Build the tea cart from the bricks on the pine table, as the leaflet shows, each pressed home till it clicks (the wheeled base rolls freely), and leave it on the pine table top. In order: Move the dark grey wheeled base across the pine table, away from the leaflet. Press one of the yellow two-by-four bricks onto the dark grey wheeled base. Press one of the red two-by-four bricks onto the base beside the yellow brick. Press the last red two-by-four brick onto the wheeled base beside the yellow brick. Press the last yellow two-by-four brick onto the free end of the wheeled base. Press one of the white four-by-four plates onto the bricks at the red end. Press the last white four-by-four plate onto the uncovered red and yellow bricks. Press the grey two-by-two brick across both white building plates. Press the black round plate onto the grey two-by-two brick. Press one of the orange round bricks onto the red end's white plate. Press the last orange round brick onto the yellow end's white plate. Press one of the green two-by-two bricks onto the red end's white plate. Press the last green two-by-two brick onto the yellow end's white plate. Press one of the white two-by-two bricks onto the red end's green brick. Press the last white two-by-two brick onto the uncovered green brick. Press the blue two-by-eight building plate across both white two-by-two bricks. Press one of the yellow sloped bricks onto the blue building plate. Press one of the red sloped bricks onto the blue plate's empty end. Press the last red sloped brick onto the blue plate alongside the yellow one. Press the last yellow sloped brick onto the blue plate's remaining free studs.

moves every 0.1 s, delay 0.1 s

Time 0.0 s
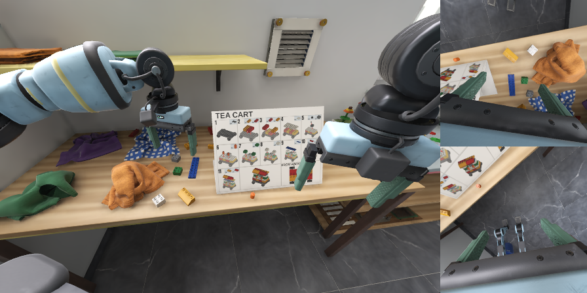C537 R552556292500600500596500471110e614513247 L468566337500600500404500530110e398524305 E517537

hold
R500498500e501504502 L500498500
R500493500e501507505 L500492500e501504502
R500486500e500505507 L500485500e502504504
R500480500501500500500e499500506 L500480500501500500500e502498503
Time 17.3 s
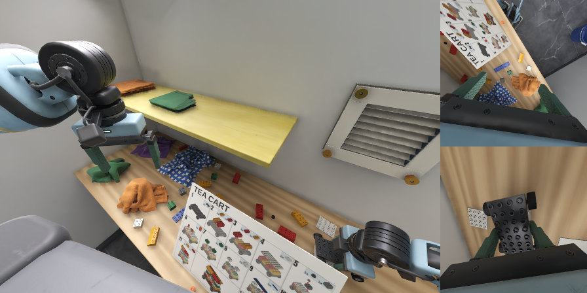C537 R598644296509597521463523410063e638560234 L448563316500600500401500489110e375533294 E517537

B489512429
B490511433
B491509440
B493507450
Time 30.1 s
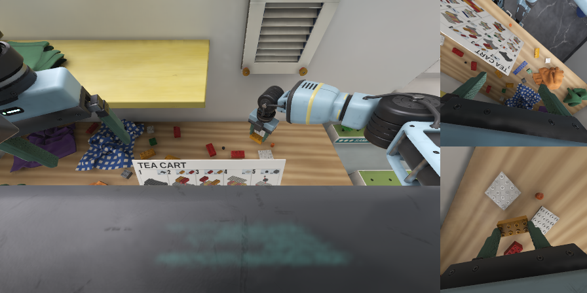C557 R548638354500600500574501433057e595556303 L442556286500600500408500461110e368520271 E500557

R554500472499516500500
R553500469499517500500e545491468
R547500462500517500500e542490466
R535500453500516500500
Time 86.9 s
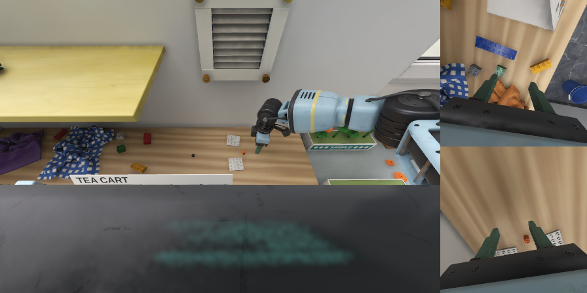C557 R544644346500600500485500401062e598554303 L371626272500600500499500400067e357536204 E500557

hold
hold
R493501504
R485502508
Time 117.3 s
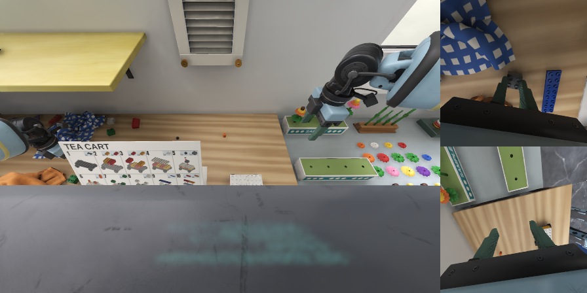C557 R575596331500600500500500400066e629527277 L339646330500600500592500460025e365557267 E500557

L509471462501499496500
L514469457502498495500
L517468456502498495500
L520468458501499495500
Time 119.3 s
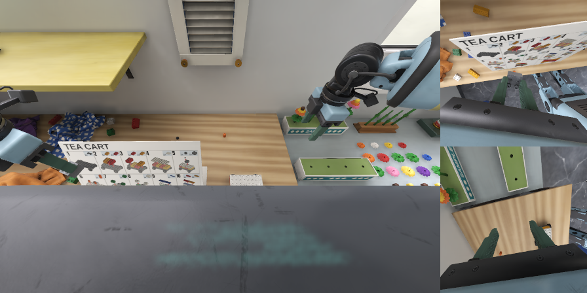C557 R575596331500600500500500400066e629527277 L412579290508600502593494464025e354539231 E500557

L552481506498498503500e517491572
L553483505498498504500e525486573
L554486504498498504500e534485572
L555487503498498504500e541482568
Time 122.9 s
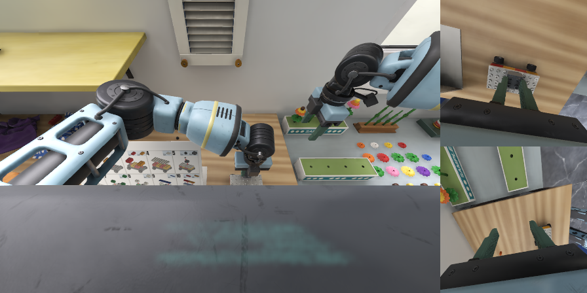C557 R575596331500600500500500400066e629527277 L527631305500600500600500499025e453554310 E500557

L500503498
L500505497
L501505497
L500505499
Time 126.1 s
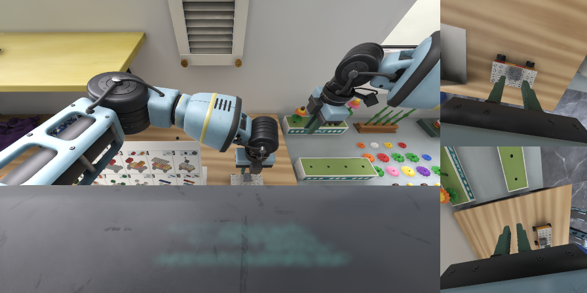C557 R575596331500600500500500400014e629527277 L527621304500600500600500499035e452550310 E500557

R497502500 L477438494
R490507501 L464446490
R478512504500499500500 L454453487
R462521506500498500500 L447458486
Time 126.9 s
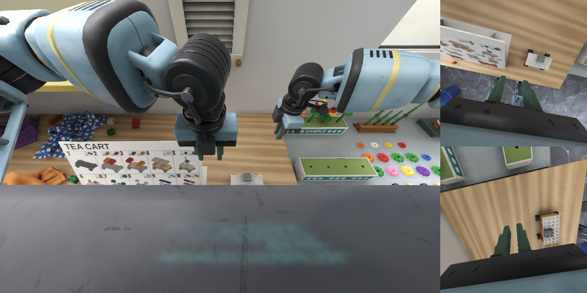C557 R551610335500600499503499400014e615531293 L492578295500600501600500499035e418524308 E500557

R442534508500498500500e448518530 L445462485
R442534508500498501500e447523525 L446464485
R441532509501498501500 L451466487
R442534509501497500500 L464476490
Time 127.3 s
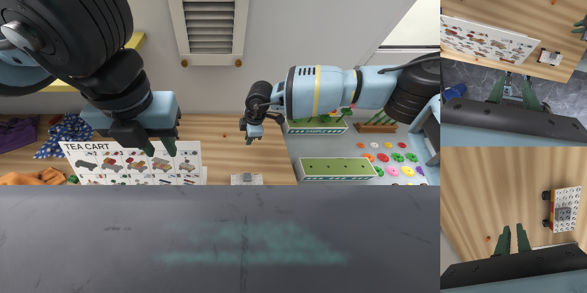C557 R526625339500600499506499400014e593539306 L469562289501600501600499499035e394518296 E500557

R442534509 L478485494
R444532509500498500500 L490493497
R450529509500498501500
R464521507501498501500
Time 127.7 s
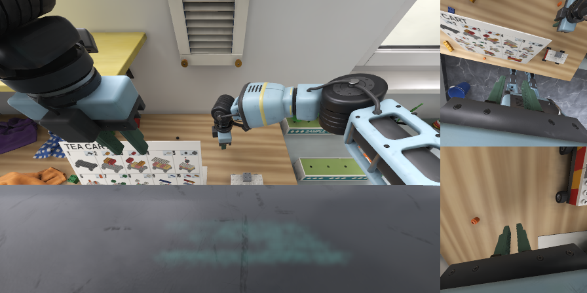C557 R501639342501600499510499400014e567551311 L460556287500600500600500499035e384516288 E500557

R478513504
R491505502501499500500
hold
R501500501
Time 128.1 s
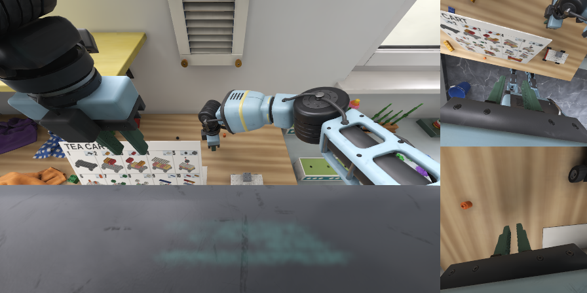C557 R493644344500600500511500401014e554558309 L460556287500600500600500499035e384516288 E500557

hold
B501501500
B502504500
B504509500
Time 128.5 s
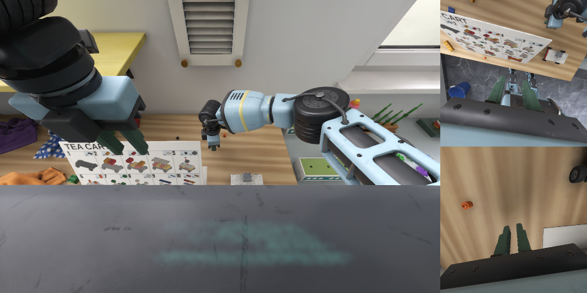C557 R493644344500600500512500401014e554558309 L460557287500600500600500499035e384516288 E500557

B507515500
B510521500
B513526500
B515530500
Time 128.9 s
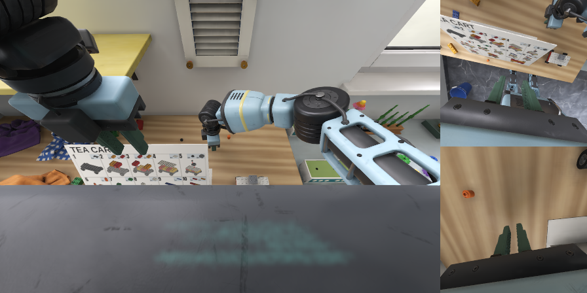C557 R493644344500600500512500401014e556558309 L460556287500600500600500499035e385516288 E500557

B516533500
B517535500
B517536499
B517536499
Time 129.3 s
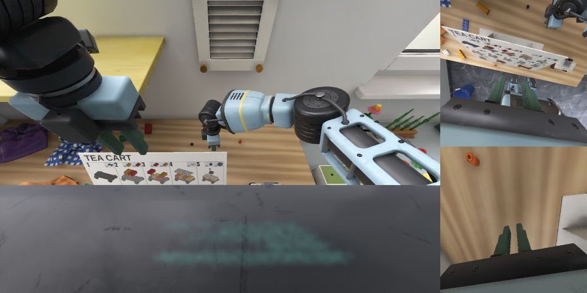C557 R493644344500600500512500401014e556558308 L460557287500600500600500499035e386516287 E500557

B517535500
B516533500
B514530500
B512526500
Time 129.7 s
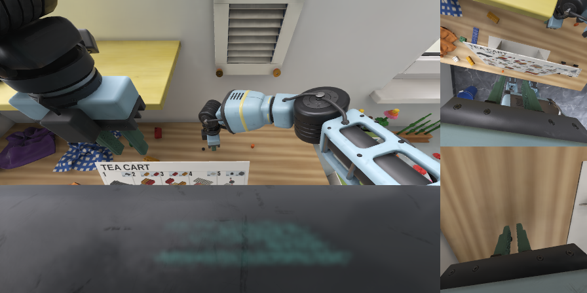C557 R493644344500600500512500401014e556558308 L460557287500600500600500499035e386516287 E500557

B510521500
B508516500
B505510500
B502504500
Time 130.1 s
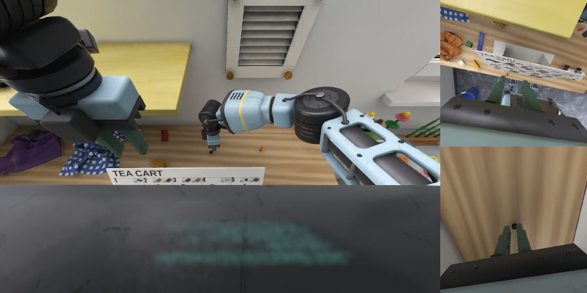C557 R493644344500600500512500401014e556558309 L460557287500600500600500499035e385516288 E500557

hold
hold
R499506499
R496513499
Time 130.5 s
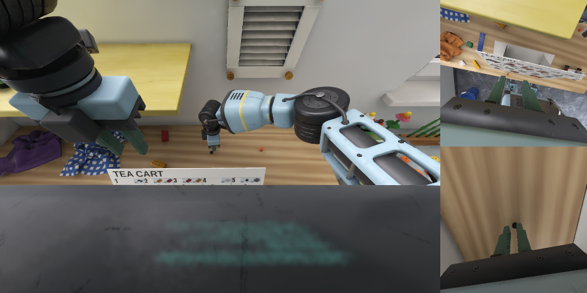C557 R493644344500600500511500401014e554558310 L460556287500600500600500499035e384516288 E500557

R495516499
R496514500
R498510499
R499506499
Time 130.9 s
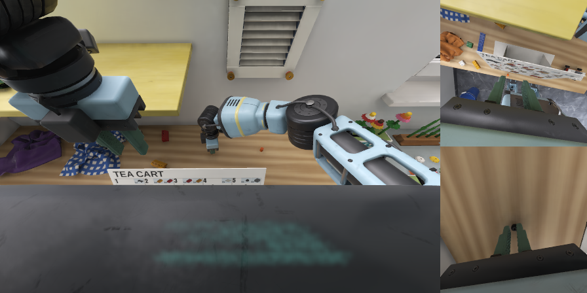C557 R492650344500600500512500401014e552562308 L460557287500600500600500499035e384516288 E500557

R500505500
R500507500
R500505500
hold
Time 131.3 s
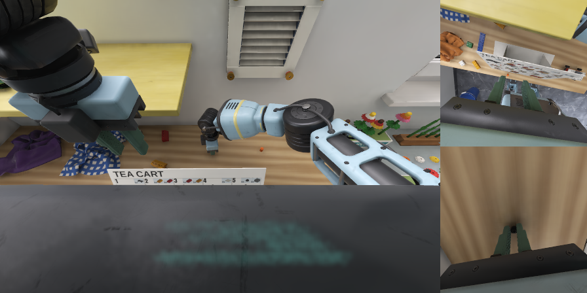C557 R491652344500600500511500401014e551564307 L460557287500600500600500499035e384516288 E500557

hold
R500501500500499500486
hold
hold
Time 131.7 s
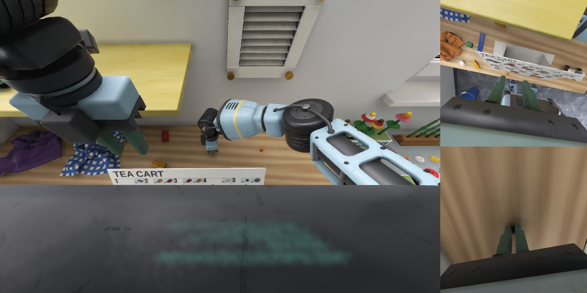C557 R491652344500600500512500401009e550564307 L460557287500600500600500499035e384516288 E500557

hold
R503497499
R507490498
R520484496500501500500
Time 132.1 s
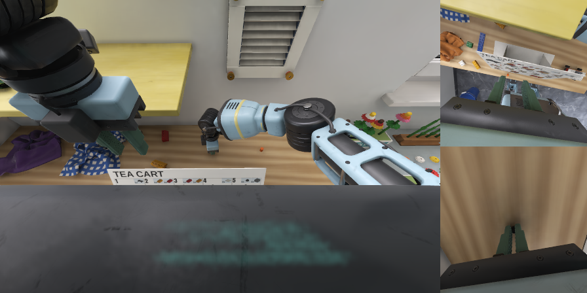C557 R492651343500600500512500401008e551563307 L460557287500600500600500499035e384516288 E500557

R538481491
R553482487500502500500
R560484485499503501500
R562487485
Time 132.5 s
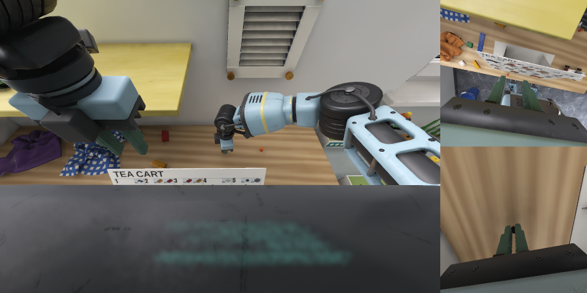C557 R509644339500600501510501401008e569555310 L460557287500600500600500499035e384516288 E500557

R562487485499502500500e558480488
R562487484499503499500
R561487484
R562488484499503500500
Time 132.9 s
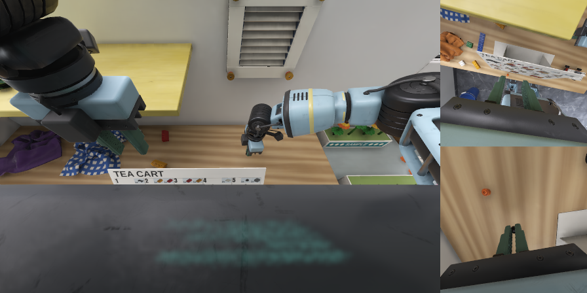C557 R535638333499600500507500400008e594547305 L460557287500600500600500499035e384516288 E500557

R561487485500503500500
R561487485e549486465
R561487485500502499500e545487462
R560487485500503500500e542490458
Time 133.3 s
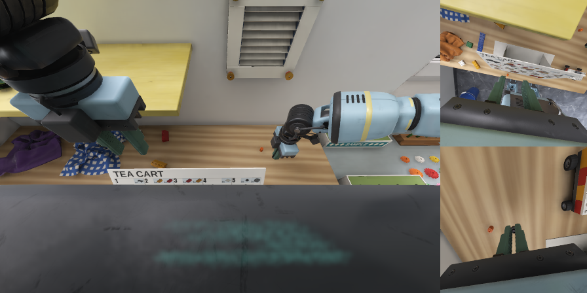C557 R562633326499600500504500400008e617542292 L460557287500600500600500499035e384516288 E500557

R558488486499503500500
R549490488
R534493491500502499500
R519496495
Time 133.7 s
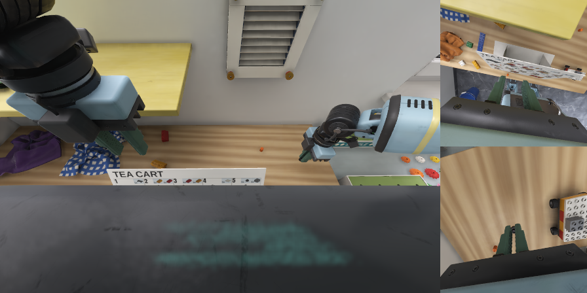C557 R584628320499600500500500400008e633539273 L460556286500600500600500499035e384516288 E500557

hold
hold
hold
hold
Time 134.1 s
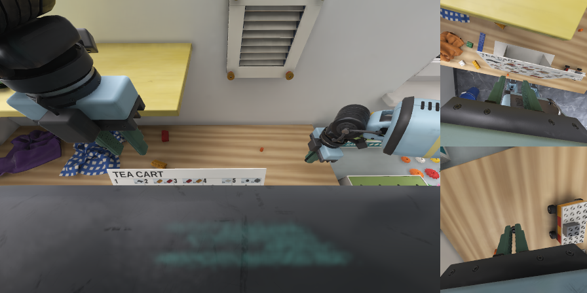C557 R588627319500600500499500400008e636539269 L460556286500600500600500499035e384516288 E500557

B497502500
B487506500
B472511500
R499498496 B459516500
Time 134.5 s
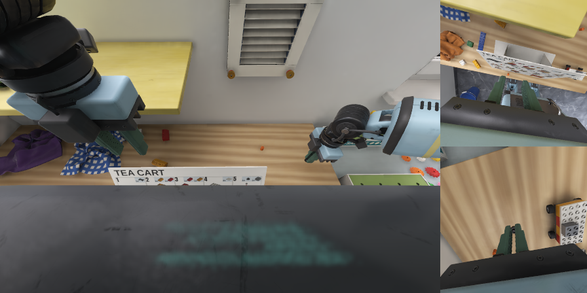C557 R587627319500600500499500400008e635538267 L460556286500600499600500499035e383516287 E500557

B450519500
B445521501
B446520501
B453518500
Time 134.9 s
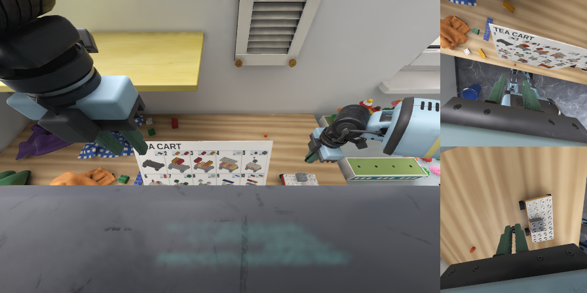C557 R588627319500600500499500400008e637539272 L460556286500600500600500499035e385516291 E500557

B464514500
B477509500
hold
R501502504499500501500
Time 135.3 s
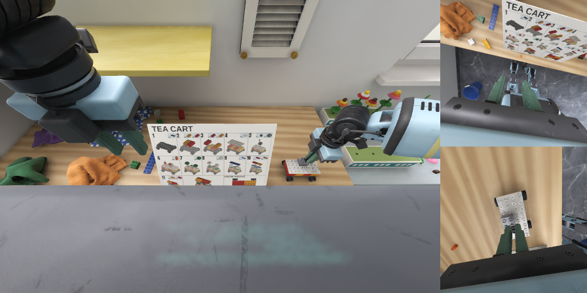C557 R588627319500600501499501400008e637539270 L460556287500600500600500499035e385516290 E500557

hold
hold
hold
hold
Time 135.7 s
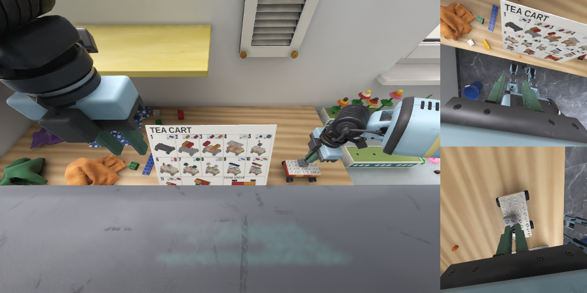C557 R588627319499600500499500400008e636539268 L460556286500600500600500499035e384516288 E500557

hold
hold
R499506501
R497511501
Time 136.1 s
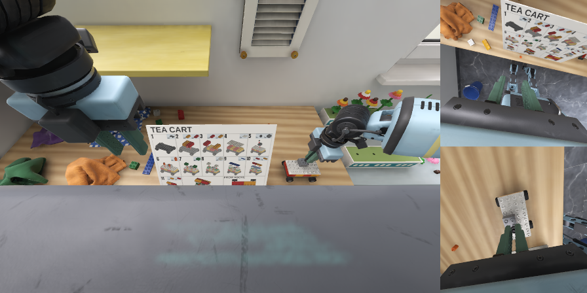C557 R588627319499600500499500400008e636539268 L460556286500600500600500499035e384516288 E500557

hold
R499503500
hold
hold
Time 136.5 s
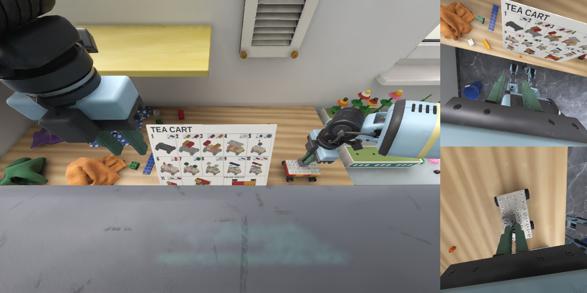C557 R587630319499600500499500400008e635540270 L460556286500600500600500499035e384516288 E500557

hold
hold
hold
hold
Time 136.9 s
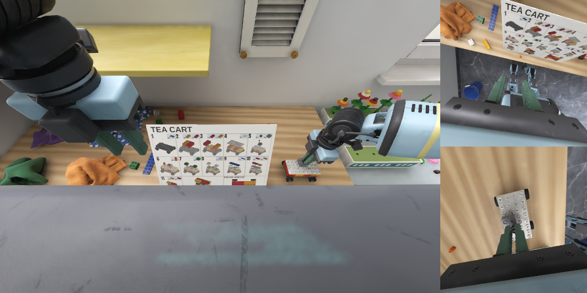C557 R587630319499600500499500400008e635540270 L460556286500600500600500499035e384516288 E500557

hold
R500501500500499499500
R500503500
R499504500
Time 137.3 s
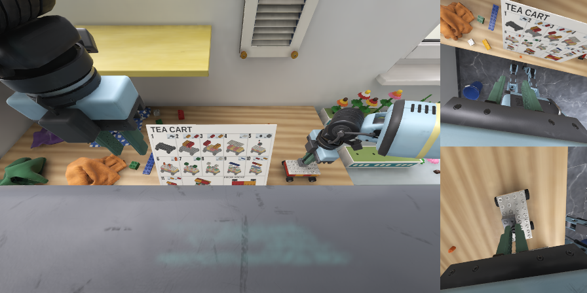C557 R587630319500600500500500400008e635540270 L460556286500600500600500499035e384516288 E500557

R500504501
R500504500
R500505500
R500505500
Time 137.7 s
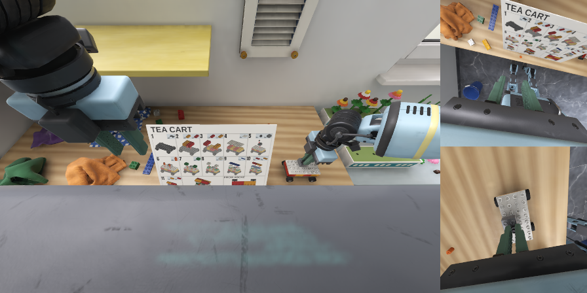C557 R587632319500600500500500400008e635540271 L460556286500600500600500499035e384516288 E500557

R500504500
R500503500
hold
Re502506497
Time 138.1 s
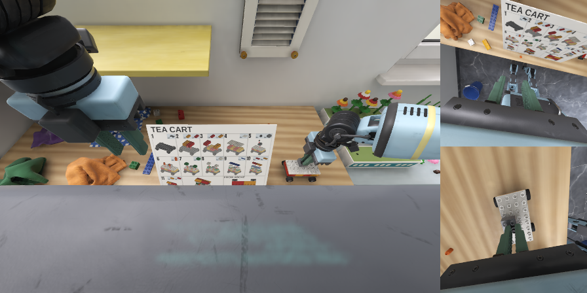C557 R587633320500600500500500400008e634541272 L460556286500600500600500499035e384516288 E500557

R500501500
hold
hold
hold
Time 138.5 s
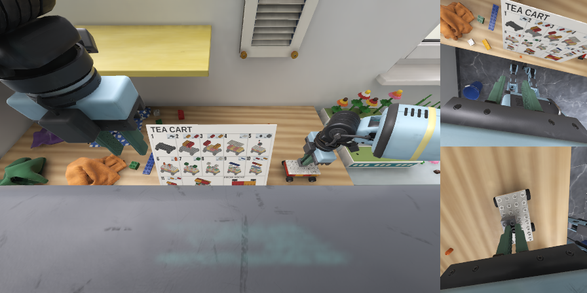C557 R587633319500600500500500400008e635542271 L460556286500600500600500499035e384516288 E500557

R501501500500500500510
hold
hold
R500501501
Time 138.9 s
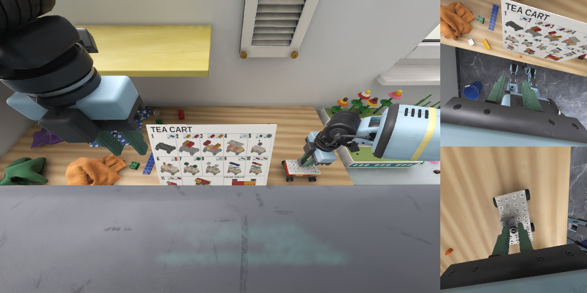C557 R587633319500600500500500400018e635542271 L460556286500600500600500499035e384516288 E500557

R499495500
R497486498
R487482490500498500500
R471485476500494500500
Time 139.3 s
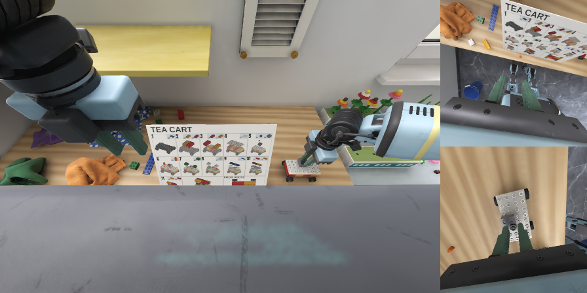C557 R586629319500600500500500400018e635542270 L460556286500600500600500499035e384516288 E500557

R459493465500489500500
R453502460500484500500
R450508458500480500500
R451510458499479500500e476508532
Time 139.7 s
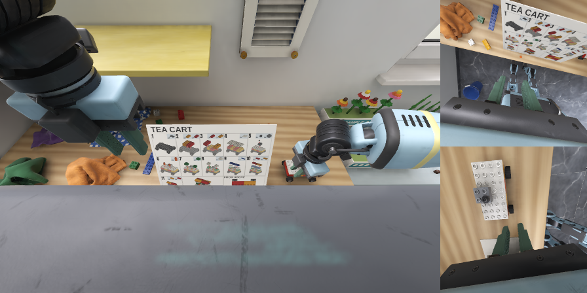C557 R571627306500600500515500401018e633542273 L460556286500600500600500499035e384516288 E500557

R451511458499479501500e469510537
R451511459500479501500
R449511463499479500500
R444510473500479500500
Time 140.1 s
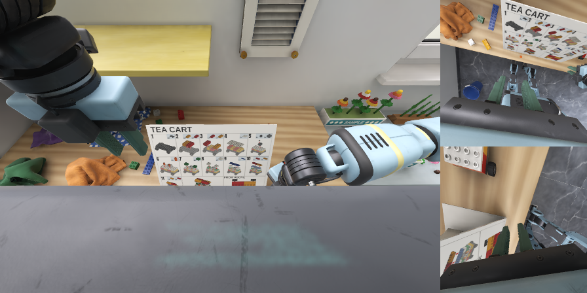C557 R547632286500600500549500413018e620547289 L460556286500600500600500499035e384516288 E500557

R439511484500479500500e431519538
R438511496500479501500e429513531
R436511504499478501500e430509523
R437511508499479500500
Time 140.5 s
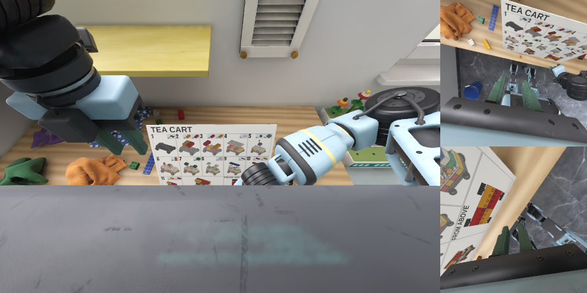C557 R521637281500600500573500432018e592555305 L460556286500600500600500499035e384516288 E500557

R437510511500479500500
R436511511500479501500
R437510512500479501500
R440510511501479501500
